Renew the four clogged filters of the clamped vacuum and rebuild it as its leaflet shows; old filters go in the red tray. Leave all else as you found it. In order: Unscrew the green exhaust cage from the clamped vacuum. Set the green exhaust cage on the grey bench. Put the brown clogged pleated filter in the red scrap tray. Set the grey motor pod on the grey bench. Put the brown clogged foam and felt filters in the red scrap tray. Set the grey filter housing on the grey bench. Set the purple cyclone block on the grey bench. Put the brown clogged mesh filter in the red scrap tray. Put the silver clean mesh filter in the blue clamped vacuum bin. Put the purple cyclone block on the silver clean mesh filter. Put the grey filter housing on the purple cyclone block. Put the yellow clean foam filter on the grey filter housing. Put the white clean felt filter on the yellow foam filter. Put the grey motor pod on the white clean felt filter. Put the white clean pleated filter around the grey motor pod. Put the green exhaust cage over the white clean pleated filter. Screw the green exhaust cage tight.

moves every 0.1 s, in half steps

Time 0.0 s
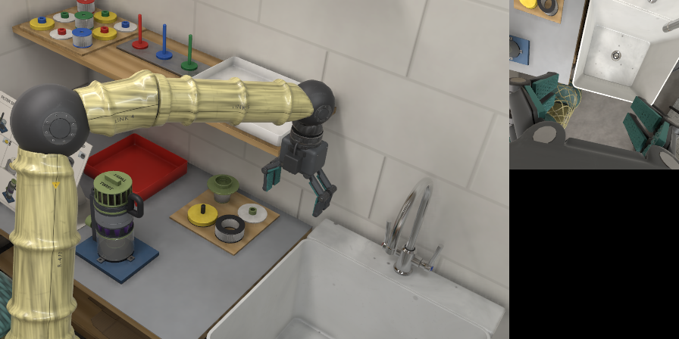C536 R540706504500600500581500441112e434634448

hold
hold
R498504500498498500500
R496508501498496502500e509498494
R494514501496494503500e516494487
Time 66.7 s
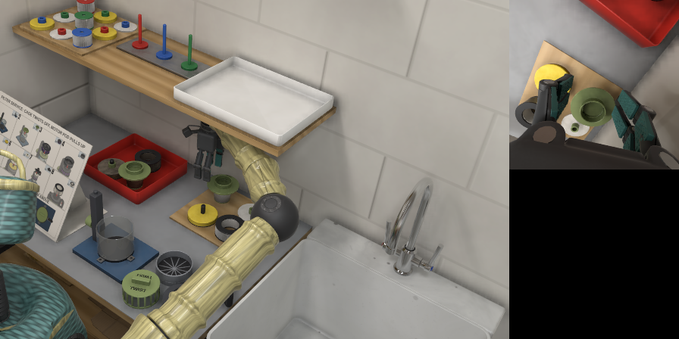C536 R492789640499600501537500593077e535741527

R564514494498506500500e523510481
R534514496
R510510499
R498504500
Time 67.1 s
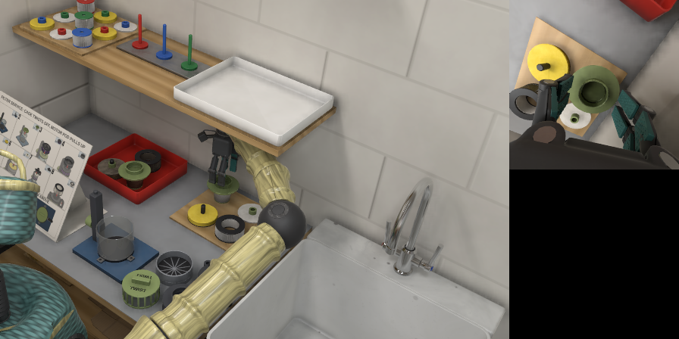C536 R504792639499600500539501592077e538742524

hold
R500500500
hold
R498502500500500500497
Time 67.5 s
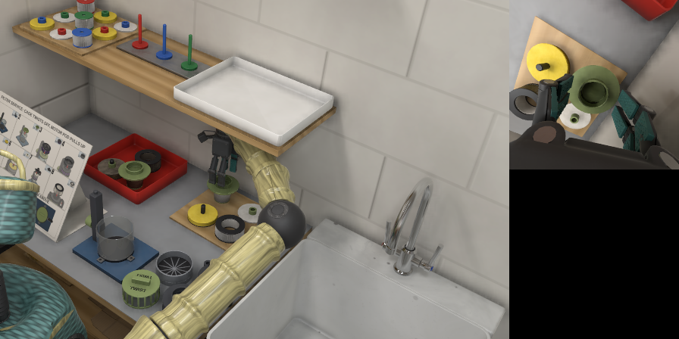C536 R504792639500600500539500592077e538742524

R500512498
R504522498
R504524498
R500518500
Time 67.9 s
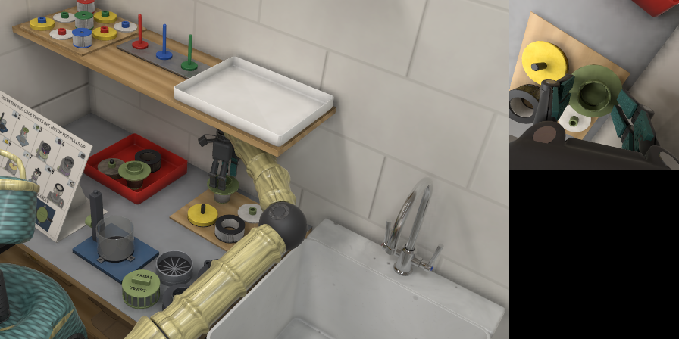C536 R504796638500600500539500592074e539744524

R498508500
hold
R500500498500500500473
hold
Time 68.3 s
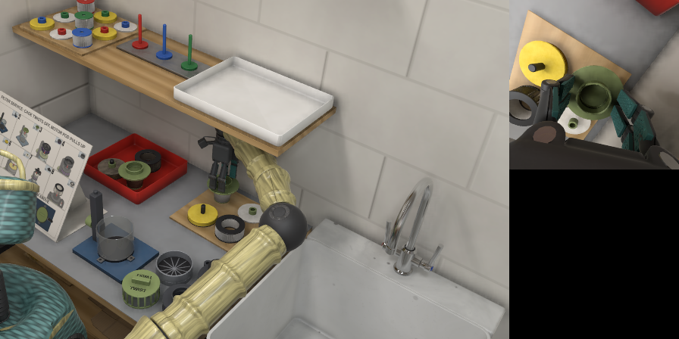C536 R504797638500600500539500592074e539744524

hold
hold
R498496500502500498500
R488480495508500498492e509494489
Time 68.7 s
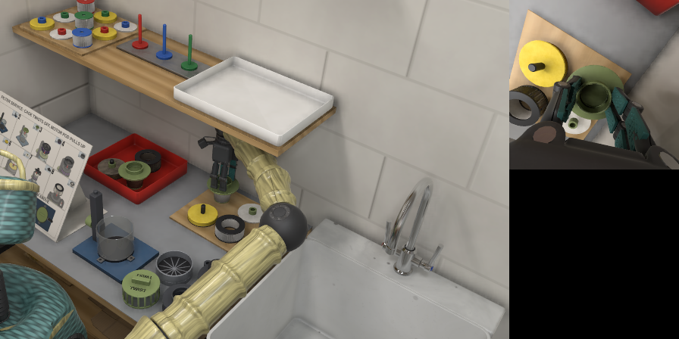C536 R504797638500600500539500592054e539744524

R479462489514498497500e518484473
R467458482524496495500e526476462
R453466479534496494500e533476450
R447474475537496492500e533480448
